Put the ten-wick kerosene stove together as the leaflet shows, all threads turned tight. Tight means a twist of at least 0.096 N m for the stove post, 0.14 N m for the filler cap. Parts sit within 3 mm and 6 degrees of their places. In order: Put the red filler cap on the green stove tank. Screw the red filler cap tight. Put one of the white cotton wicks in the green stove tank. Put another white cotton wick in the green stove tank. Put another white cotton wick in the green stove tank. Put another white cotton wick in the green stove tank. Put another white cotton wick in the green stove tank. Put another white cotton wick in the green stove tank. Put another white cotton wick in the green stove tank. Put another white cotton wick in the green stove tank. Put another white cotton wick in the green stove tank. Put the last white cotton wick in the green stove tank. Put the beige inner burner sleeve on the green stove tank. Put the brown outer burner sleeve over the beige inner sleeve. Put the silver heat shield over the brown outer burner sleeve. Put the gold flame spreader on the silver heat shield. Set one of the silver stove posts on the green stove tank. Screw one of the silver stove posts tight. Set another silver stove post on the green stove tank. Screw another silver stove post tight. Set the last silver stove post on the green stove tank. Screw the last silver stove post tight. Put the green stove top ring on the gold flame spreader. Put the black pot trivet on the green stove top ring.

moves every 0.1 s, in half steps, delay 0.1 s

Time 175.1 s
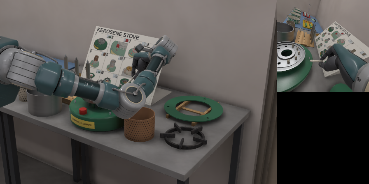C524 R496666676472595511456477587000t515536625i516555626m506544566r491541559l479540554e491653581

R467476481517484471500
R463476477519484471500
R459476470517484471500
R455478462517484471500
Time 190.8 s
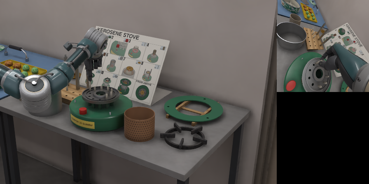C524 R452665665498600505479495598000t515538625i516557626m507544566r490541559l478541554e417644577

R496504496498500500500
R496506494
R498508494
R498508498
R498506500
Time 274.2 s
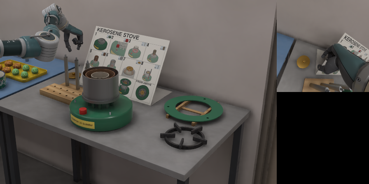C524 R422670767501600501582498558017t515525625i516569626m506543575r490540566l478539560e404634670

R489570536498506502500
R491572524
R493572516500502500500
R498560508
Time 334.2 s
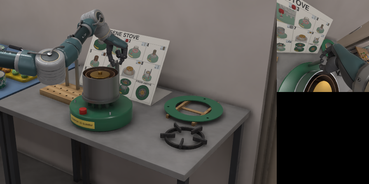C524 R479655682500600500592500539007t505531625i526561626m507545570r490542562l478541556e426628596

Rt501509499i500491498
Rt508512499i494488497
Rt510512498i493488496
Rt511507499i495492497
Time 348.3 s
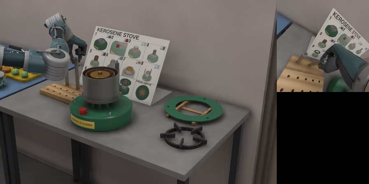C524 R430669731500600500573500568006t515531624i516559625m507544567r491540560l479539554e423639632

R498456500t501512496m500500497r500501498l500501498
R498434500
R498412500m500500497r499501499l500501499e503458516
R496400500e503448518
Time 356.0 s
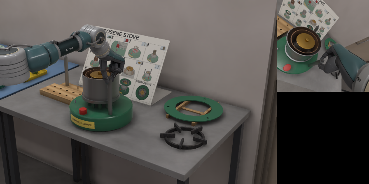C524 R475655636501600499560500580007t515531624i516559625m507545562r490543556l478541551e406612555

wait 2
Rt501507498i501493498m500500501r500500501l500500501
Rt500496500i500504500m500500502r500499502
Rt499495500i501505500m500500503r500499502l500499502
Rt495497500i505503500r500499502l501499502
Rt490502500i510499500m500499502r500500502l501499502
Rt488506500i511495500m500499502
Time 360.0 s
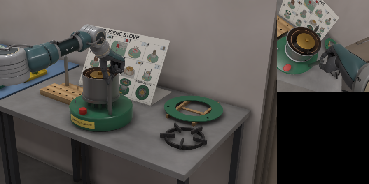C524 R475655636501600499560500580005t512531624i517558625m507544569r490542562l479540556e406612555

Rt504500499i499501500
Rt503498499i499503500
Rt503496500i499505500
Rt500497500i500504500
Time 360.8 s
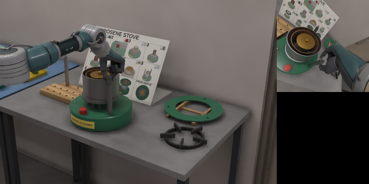C524 R475655636501600499560500580008t505529624i526561626m507544569r490542562l479540556e406612555

Rt500509499i500491498
Rt507512499i494488497
Rt510512498i493487496
Rt511508499i495492497
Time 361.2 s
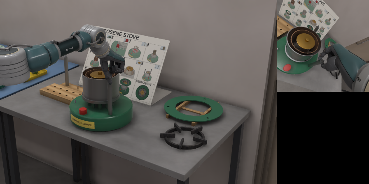C524 R475655636501600499560500580000t504536624i525553625m507544569r490542562l479540556e406612555

hold
Rt512508498
Rt511510497i496491496
Rt512511496
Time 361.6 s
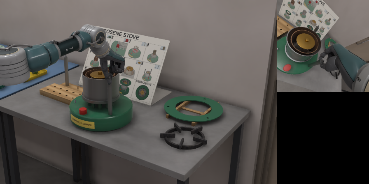C524 R475655636501600499560500580002t507533624i523555626m507544569r490542562l479540556e406612555

Ri495490495
Rt511513496
hold
Rt508515495i500488496
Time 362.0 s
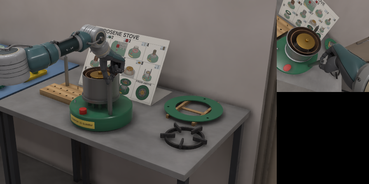C524 R475655636501600499560500580006t513531625i517558625m507544569r490542562l479540556e406612555

Rt503499499i499502500
Rt502496499i499505500
Rt501496500
Rt496498500i503503500
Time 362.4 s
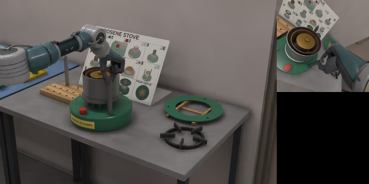C524 R475655636501600499560500580011t516527624i515562625m507544569r490542562l479540556e406612555

Rt490501500i509499500
Rt487505500i512496500
Rt489507500i510494500
Rt497508500i503493499
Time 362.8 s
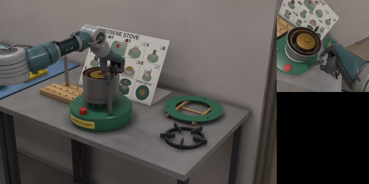C524 R475655636501600499560500580006t502531624i528559626m507544569r490542562l479540556e406612555

Rt506511499i497489498
Rt510512498i493487496
Rt512508499i495491497
hold
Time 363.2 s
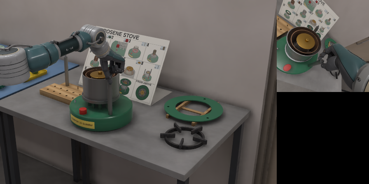C524 R475655636501600499560500580000t504536624i525554625m507544569r490542562l479540556e406612555

Rt511508498i496492496
Rt511509498
Rt512510497i495491496
Rt512511496
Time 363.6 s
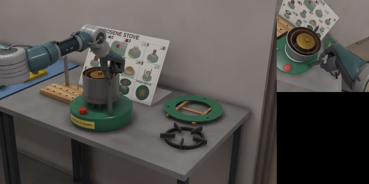C524 R475655636501600499560500580002t507533624i522556625m507544569r490542562l479540556e406612555

Rt512512496i496489496
hold
Rt509514495
Rt504500500i498502500
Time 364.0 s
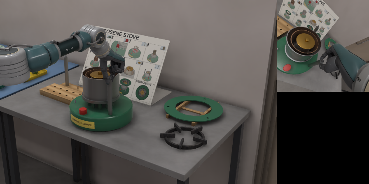C524 R475655636501600500560500580006t513531624i517558626m507544569r490542562l479540556e406612555

Rt504497500i498504500
Rt503496500i498505500
Rt499497499i501504499
Rt492500499i506501499
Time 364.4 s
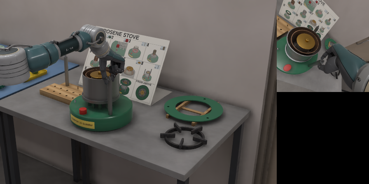C524 R475655636501600499560500580012t516527624i516562626m507544569r490542562l479540556e406612555

Rt487504500i511497500
Rt488507500i512494500
Rt494507500i507493500
Rt502509499i499491498
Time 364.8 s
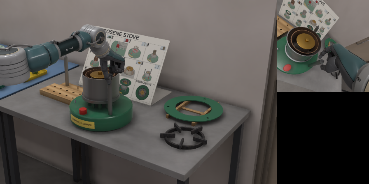C524 R475655636501600499560500580004t502532624i529557625m507544569r490542562l479540556e406612555

Rt509512499i494488497
Rt510512498i493488496
Rt511508499i495492497
hold
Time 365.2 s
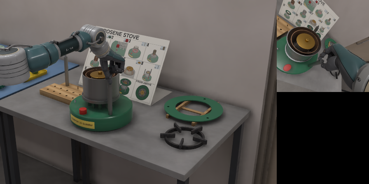C524 R475655636501600499560500580000t504535624i525554625m507544569r490542562l479540556e406612555

Rt512508498i496492496
Rt512510497i496491496
Ri496490495
Rt511512496i496490495
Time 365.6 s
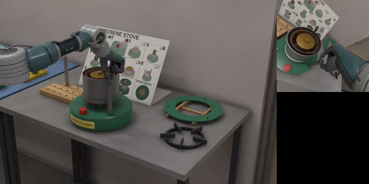C524 R475655636501600499560500580003t508532624i522556626m507544569r490542562l479540556e406612555

Ri496489495
Rt510514496
Rt509514495i500488496
Rt504499499i499503500
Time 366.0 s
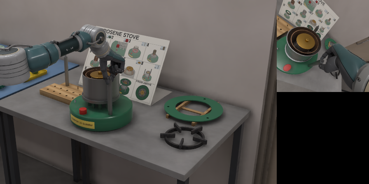C524 R475655636501600499560500580006t514531625i516558625m507544569r490542562l479540556e406612555

Rt502496499i499505500
Rt500496500i499505500
Rt495498500i504503500
Rt490502500i510499500
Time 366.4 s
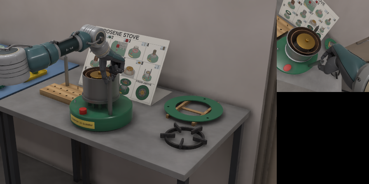C524 R475655636501600499560500580012t514527624i516563625m507544569r490542562l479540556e406612555

Rt487506500i512495500
Rt491507500i509493500
Rt498508500i502492499
Rt506511499i495489497
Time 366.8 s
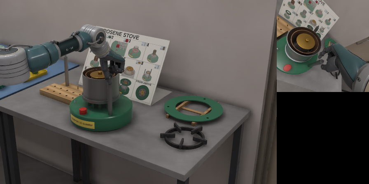C524 R475655636501600499560500580002t502534624i529556625m507544569r490542562l479540556e406612555

Rt510512498i493487496
Rt511508499i495491497
Ri496492497
Rt511508498
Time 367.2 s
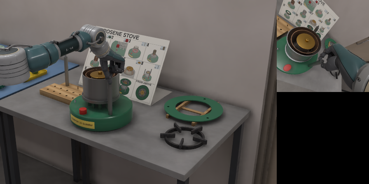C524 R475655636501600499560500580000t505535624i524554625m507544569r490542562l479540556e406612555

Rt512509497i496492496
Rt512510497i496491496
Rt512511496i496490495
Rt511513496i496489496
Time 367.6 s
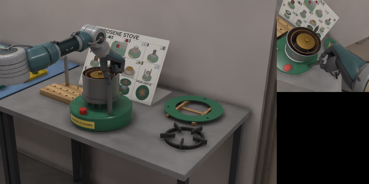C524 R475655636501600500560500580004t509532624i521557626m507544569r490542562l479540556e406612555

Rt510514495
hold
Rt503500500i499502500
Rt502497500i499505500
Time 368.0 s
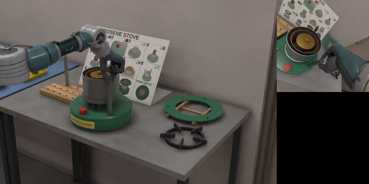C524 R475655636501600500560500580007t514530624i516558626m507544569r490542562l479540556e406612555

Rt502496500i499505500
Rt498497499i502503499
Rt492500500i508500500
Rt487504500i512496500
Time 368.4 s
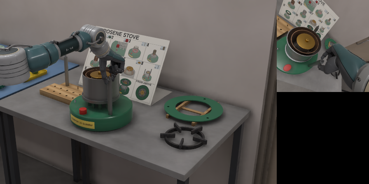C524 R475655636501600499560500580012t512526624i519563625m507544569r490542562l479540556e406612555

Rt488507500i511494500
Rt495508499i505493499
Rt504510499i498490498
Rt509512498i493487496
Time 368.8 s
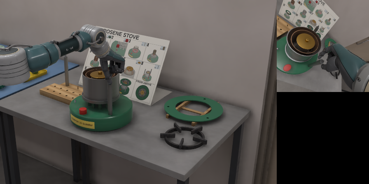C524 R475655636501600499560500580000t503535624i528554625m507544569r490542562l479540556e406612555

Rt512508499
Ri495492497
Rt511508499i496492497
Rt511509498i496492496
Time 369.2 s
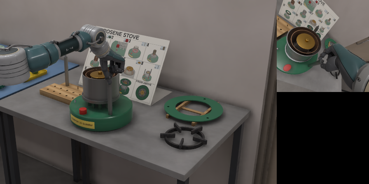C524 R475655636501600499560500580001t506534624i524554626m507544569r490542562l479540556e406612555

Rt511510497i496491496
Rt511511496i495490495
Rt511512496
Ri497489495
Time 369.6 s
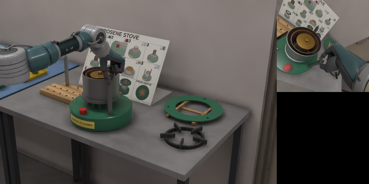C524 R475655636501600499560500580005t510531624i518557625m507544569r490542562l479540556e406612555

Rt509515496
Rt504500499i499501500
Rt503498499i500503500
Rt502496499i499505500
